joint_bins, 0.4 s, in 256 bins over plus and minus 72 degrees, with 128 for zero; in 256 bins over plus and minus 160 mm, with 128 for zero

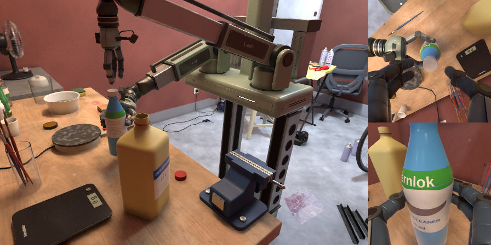R joints 0 71 83 99 -48 -20, 689 13 158, 67 74 -11, 74 -67 0, 61, tips 0 -41 145, 12 37 146, -12 37 146. L joints -14 109 263 0 -109 -115, 678 18 321, 0 0 -100, 62 78 0, 50, tips 0 34 145, 12 -33 146, -12 -34 146. Torso joints 715. Camera 982 761 529, -56 -71 -43, -79 62 1

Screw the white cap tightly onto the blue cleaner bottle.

131 128 163 127 125 128 93 128 128 128 128 128 128 128 128 128 128 128 129 128 128 128 101 128 128 128 128 128 128 128 129 128 128
